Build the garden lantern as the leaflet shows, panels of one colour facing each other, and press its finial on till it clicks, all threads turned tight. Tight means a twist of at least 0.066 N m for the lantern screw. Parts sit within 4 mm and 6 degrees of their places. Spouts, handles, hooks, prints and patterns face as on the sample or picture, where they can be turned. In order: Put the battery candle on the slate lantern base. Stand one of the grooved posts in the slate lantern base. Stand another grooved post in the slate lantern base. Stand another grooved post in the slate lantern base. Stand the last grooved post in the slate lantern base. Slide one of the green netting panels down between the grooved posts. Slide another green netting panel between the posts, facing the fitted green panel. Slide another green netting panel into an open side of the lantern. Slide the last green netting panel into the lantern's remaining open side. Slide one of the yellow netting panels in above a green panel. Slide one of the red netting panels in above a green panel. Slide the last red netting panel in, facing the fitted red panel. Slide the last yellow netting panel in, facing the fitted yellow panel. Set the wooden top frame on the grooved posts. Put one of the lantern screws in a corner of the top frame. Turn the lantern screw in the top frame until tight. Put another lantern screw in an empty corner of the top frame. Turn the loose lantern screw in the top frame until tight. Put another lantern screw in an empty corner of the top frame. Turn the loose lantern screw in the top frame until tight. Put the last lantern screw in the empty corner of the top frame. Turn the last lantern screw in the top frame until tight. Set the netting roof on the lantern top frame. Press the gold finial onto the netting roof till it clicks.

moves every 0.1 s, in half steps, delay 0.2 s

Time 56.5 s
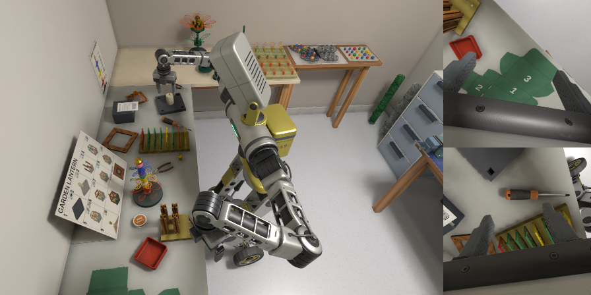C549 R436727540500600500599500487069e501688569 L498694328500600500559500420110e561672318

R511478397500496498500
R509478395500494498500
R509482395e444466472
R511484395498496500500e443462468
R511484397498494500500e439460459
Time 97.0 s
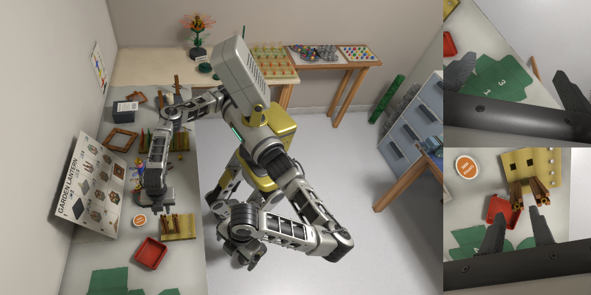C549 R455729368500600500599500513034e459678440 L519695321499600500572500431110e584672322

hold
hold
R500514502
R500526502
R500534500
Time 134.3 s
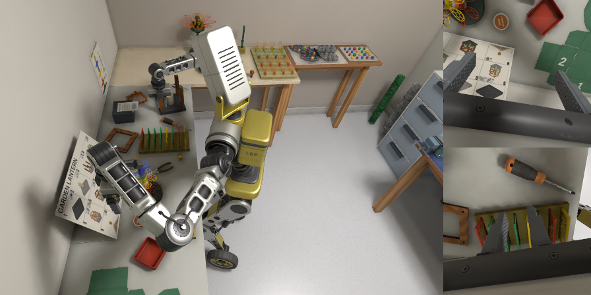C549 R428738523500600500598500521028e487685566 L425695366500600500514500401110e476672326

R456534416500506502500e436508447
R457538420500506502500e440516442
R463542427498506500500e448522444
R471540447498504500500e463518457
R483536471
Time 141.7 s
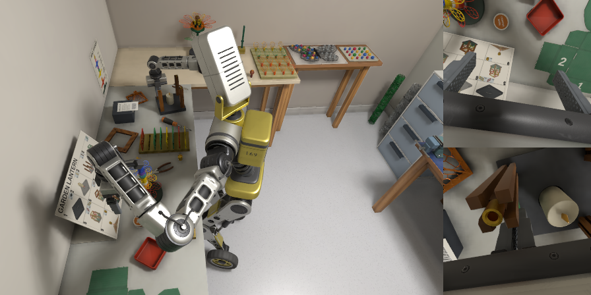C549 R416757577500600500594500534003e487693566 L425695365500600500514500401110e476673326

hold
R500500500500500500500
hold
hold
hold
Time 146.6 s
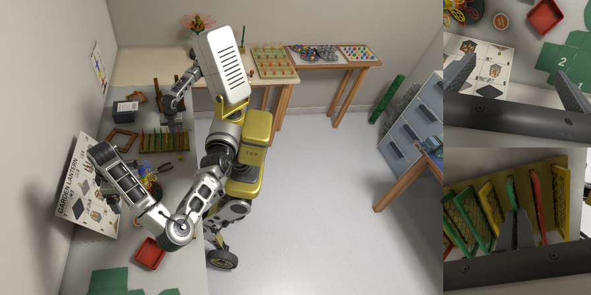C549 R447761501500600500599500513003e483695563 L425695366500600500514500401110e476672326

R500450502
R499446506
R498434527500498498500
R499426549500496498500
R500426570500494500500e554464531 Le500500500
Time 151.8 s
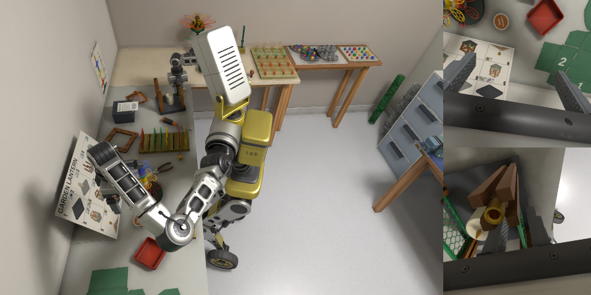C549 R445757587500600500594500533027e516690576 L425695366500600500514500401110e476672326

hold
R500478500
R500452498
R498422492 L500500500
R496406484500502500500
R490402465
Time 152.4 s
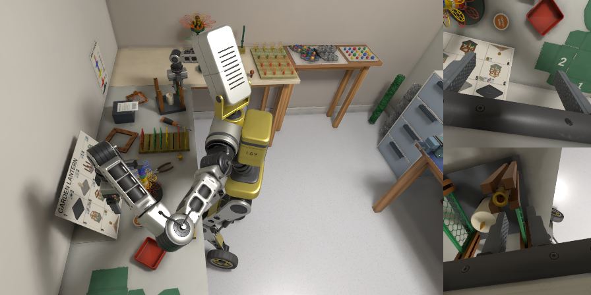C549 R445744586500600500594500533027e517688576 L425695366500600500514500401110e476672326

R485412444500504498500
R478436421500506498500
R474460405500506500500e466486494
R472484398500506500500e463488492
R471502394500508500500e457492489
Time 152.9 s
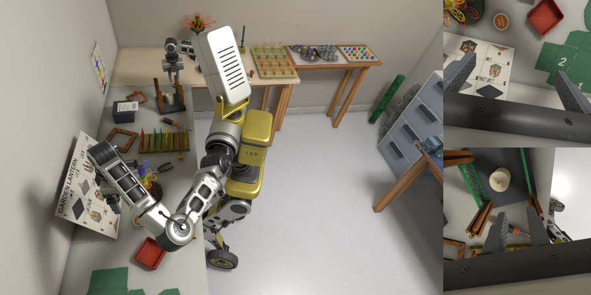C549 R441727569500600501596500529027e512684576 L425695366500600500514500401110e476672326

R470518394500508500500
R470526396498508500500
R472530398498508498500
R472534398498506500500
R473538400500506500500
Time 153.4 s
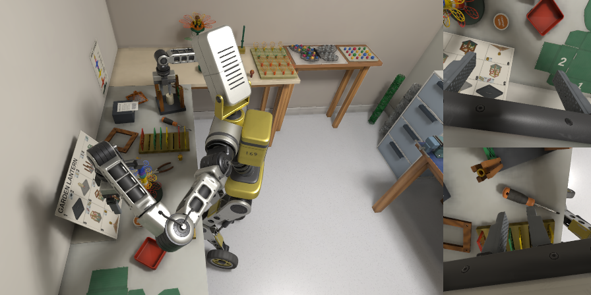C549 R433731541500600500597500522027e498684571 L425695366500600500514500401110e476672326

R473538400500508500500e432506462
R473540401500508500500e433506460
R474542403498506500500
R474548405498506500500
R476550413500506500500
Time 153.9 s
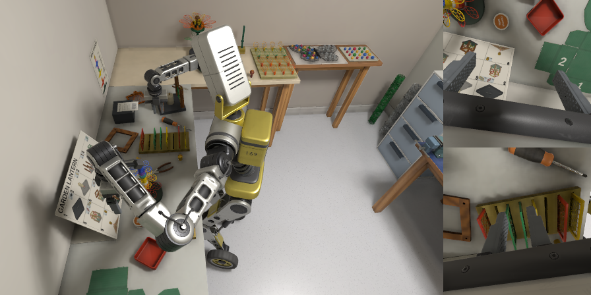C549 R425743511500600500599499516027e480687561 L425695366500600500514500401110e476672326

R481548437500504500500
R489542460
R496524482
R499508496
hold
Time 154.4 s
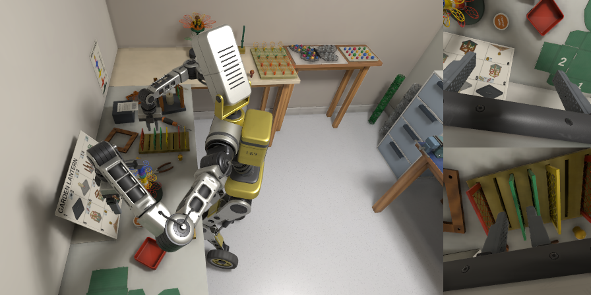C549 R422753498501600500599499513027e470693551 L425695366500600500514500401110e476672326

hold
R500498500500502500500
hold
R500508500
R500524500
R500534500
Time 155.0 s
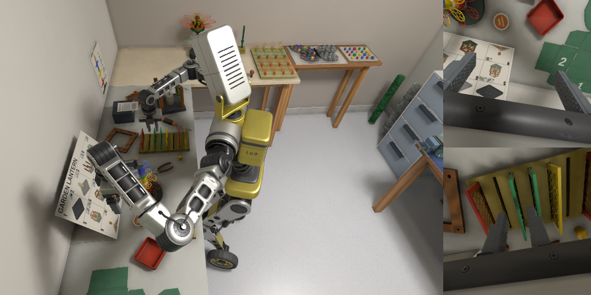C549 R422753498500600500599500512027e470693551 L425695366500600500514500401110e476672326

R500536500
R500528500e500508498
Re500500500
R500502500
hold
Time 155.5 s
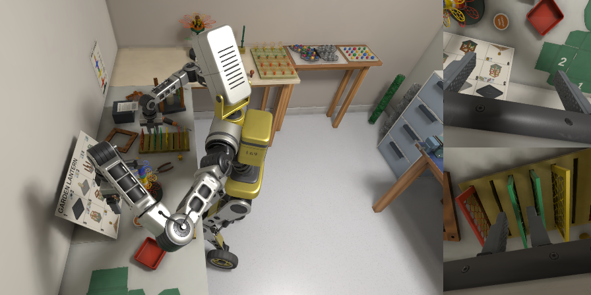C549 R422761498501600500599499512027e470696551 L425695366500600500514500401110e476672326

hold
R500500500500500500472
hold
hold
hold
hold
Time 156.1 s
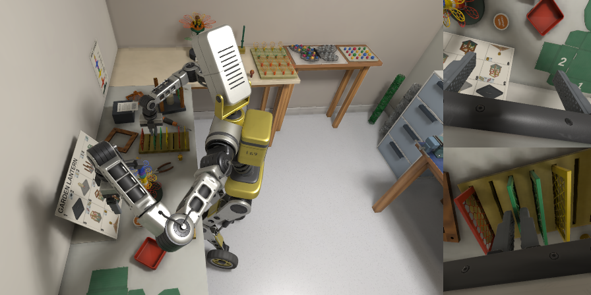C549 R422761498500600500599500512003e470696551 L425695366500600500514500401110e476672326

hold
R500480500
R500462500
R500450500
R501442504
R501426514500506500500
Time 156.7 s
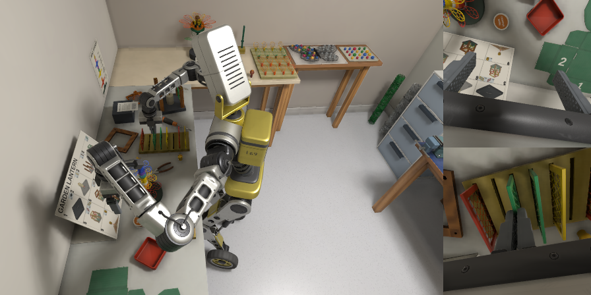C549 R422754498500600500599500512003e470693551 L425695366500600500514500401110e476672326

R502412528500512500500e515456521
R504410546498518500500e527454527 Le500500500
R507416564498526500500
R508428580498532500500
R508438588500536500500
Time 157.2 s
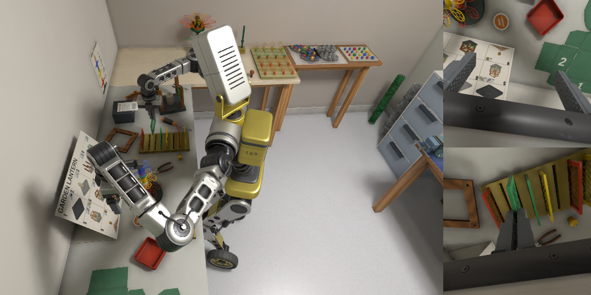C549 R423732508500600499600500499003e476683558 L425695366500600500514500401110e476672326

R509452592500538498500
R509460594498538498500
R507468595498538500500
R507472595500540502500e542488523
R507478595500540500500e539490520
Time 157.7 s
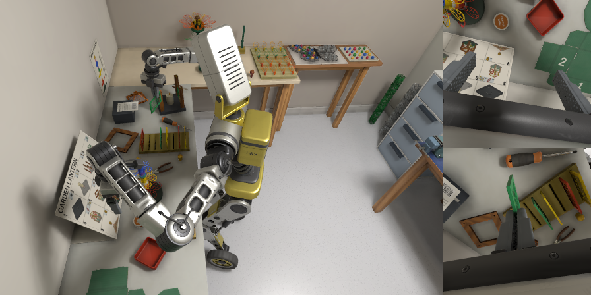C549 R425719533499600497593500464003e489680566 L425695366500600500514500401110e476672326

R507480595500538500500e532494515
R507482595500538500500e532496513
R509484592500538502500
R509486592500538502500
R507490595498538500500
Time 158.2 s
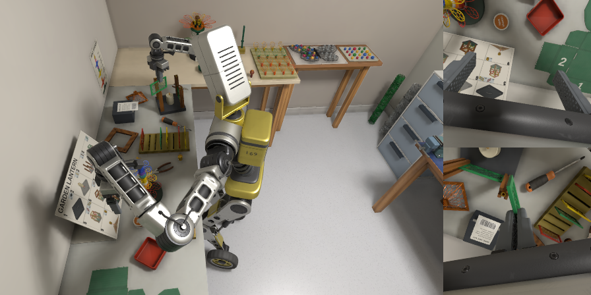C549 R427714559498600497574500433003e497678571 L425695366500600500514500401110e476672326

R507492595498538500500
R507496595500538502500
R507504593502538502500
R508514587500536502500
R505526565500526502500
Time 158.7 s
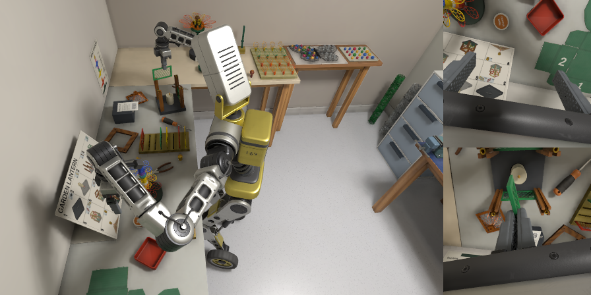C549 R429712585496600497546500411003e499678571 L425695366500600500514500401110e476672326

R503534540502516500500
R500522518
R499508504500502500500
hold
hold
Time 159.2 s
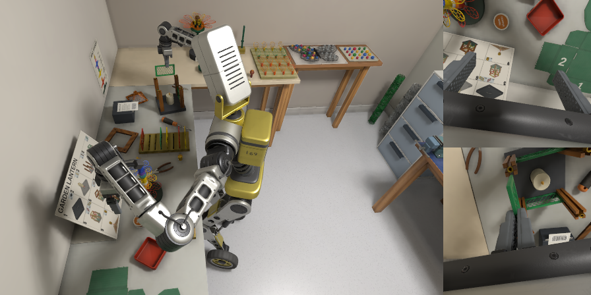C549 R430718595495600498533500405003e499680571 L425695366500600500514500401110e476672326

R500506500
R500512500
R502512502
R506510501e511498504
R506514499
R502518500
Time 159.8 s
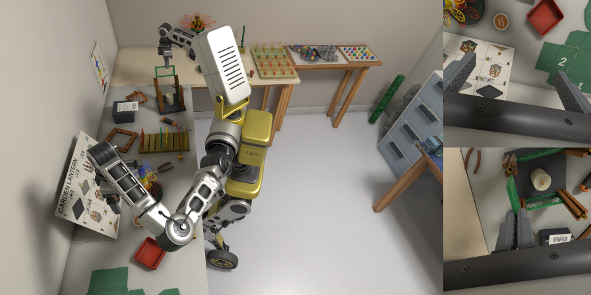C549 R430720595495600498533500405003e500680572 L425695366500600500514500401110e476672326

R500514500
hold
R500500500
hold
R500504500
R496520499503500495500
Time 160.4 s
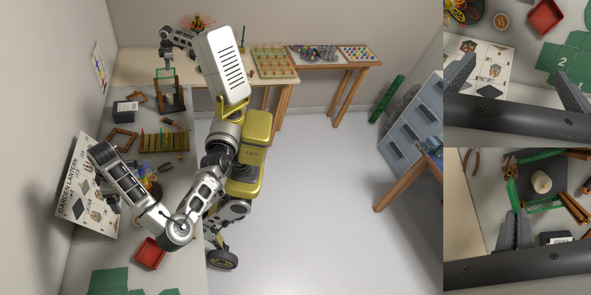C549 R431723595495600498533500405003e501681572 L425695366500600500514500401110e476672326

R491538498504500491500
R494560499504498491500
R498576500
R500584500
R500586500
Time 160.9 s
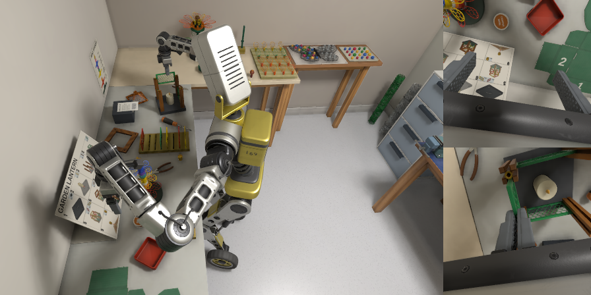C549 R430738595500600501533501406003e498685571 L425695366500600500514500401110e476672326

R500578500
R500566500e500516498
R500548500
R500530500
R500516500
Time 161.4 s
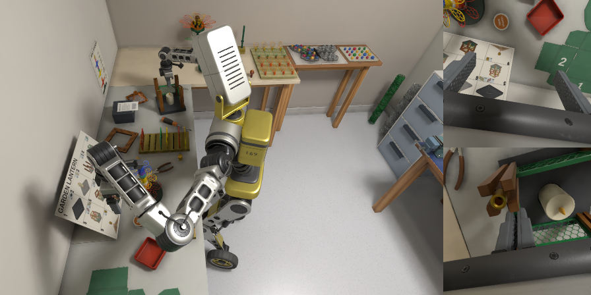C549 R430755595500600500533500406003e497691571 L425695366500600500514500401110e476672326

hold
hold
R502500502500500500524
hold
R500500500
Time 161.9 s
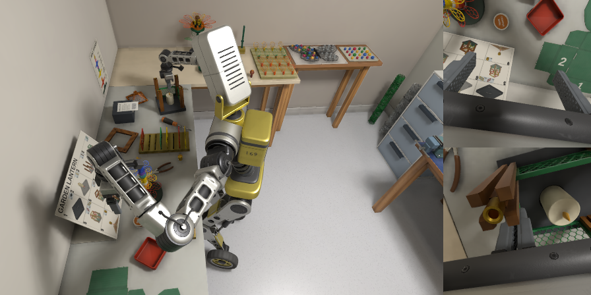C549 R430757595500600501534501406008e497692571 L425695366500600500514500401110e476672326

hold
hold
hold
R500480500
R500456498
R500432490500496500500
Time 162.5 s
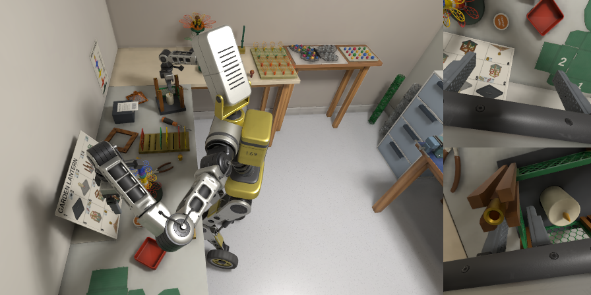C549 R430755595500600500534500406027e498691571 L425695366500600500514500401110e476672326

R501418477500490500500
R500418455500480500500
R499430433500472500500
R500450420498468500500
R501466416498466498500e504484501
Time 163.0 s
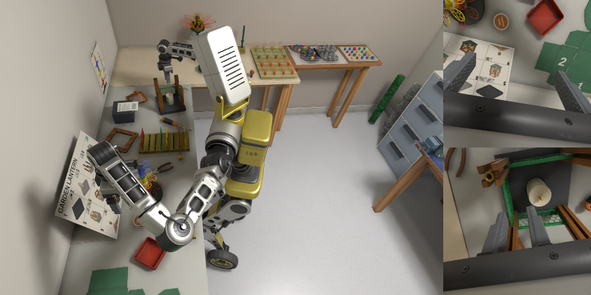C549 R430736585499600501546501411027e501685573 L425695366500600500514500401110e476672326

R501480414500464498500
R498486410500464500500
R500494412498464500500
R500498412498464500500
R500502412500464498500
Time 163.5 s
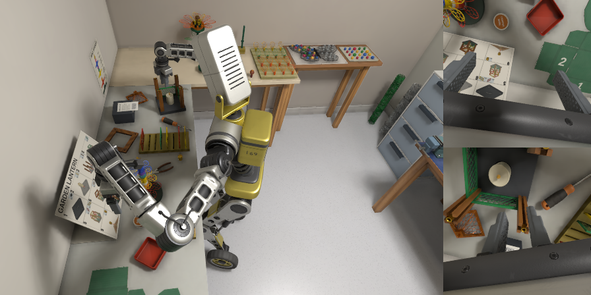C549 R430730561499600500573501431027e501683573 L425695366500600500514500401110e476672326

R500504412500464498500
R498506412498464500500e475498489
R499508414498464500500e470494486
R501512414500464500500
R500516412500464500500
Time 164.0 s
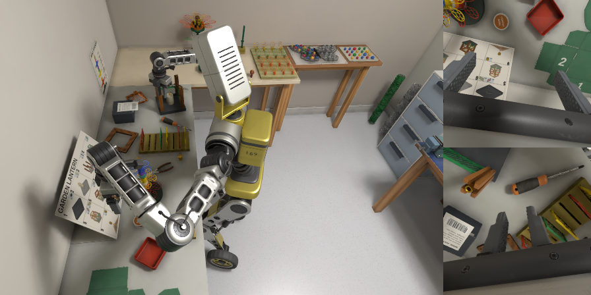C549 R430731538500600500592500460027e494683570 L425695366500600500514500401110e476672326

R498518412500464500500
R499522414498464500500
R501530414498466500500
R501540414500466500500
R501554422500468500500e455514465
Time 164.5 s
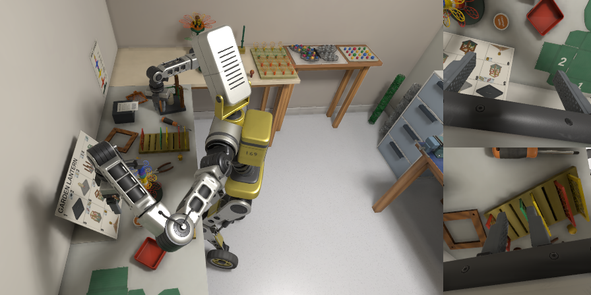C549 R430737514500600500600500492027e483686563 L425695366500600500514500401110e476672326

R500564436500474500500e464522469
R499560461500484500500e477524479
R499548480498492500500
R501526494
hold
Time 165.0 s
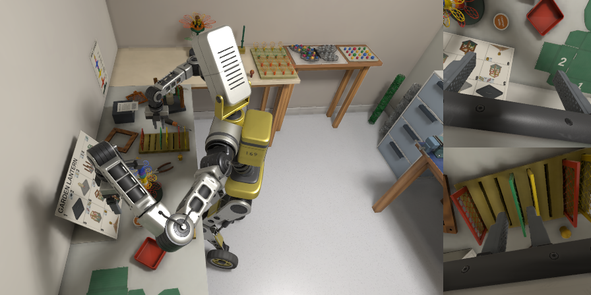C549 R430752499500600500599500513027e475691556 L425695366500600500514500401110e476673326

R500500502500500500500
R498500500
hold
R500502500
R500516500
